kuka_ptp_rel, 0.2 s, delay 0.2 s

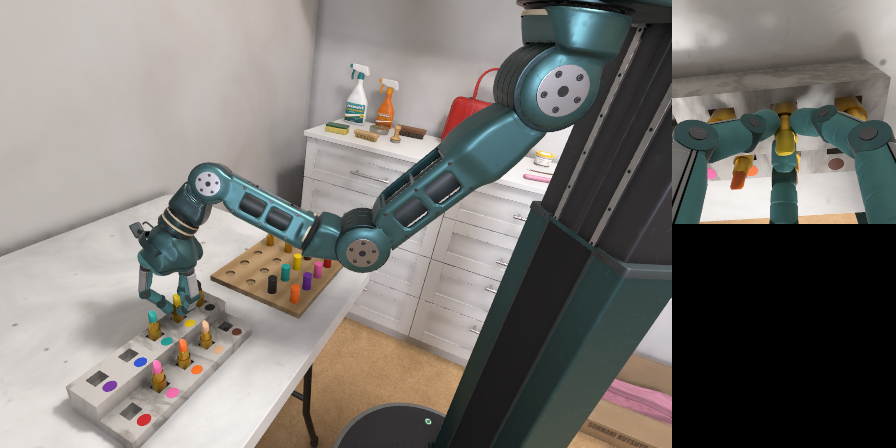R joints 10 31 81 21 -78 149, 599 -50 86, 0 0 -100, -92 -38 0, 11, tips 0 -13 152, 12 7 152, -12 7 152. Torso joints 632. Base. Camera 422 490 551, -15 -88 -46, -99 11 12

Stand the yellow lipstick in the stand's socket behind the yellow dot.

PTP_REL {A1 0.00, A2 -0.03, A3 0.51, A4 -0.04, A5 -0.42, A6 0.17}
GRIP(17.9)
SET_thumb({thumb_x 0.0, thumb_y -3.0, thumb_z 0.2})
SET_index({index_x 1.6, index_y 0.3, index_z 0.2})
SET_middle({middle_x -1.6, middle_y 0.3, middle_z 0.2})
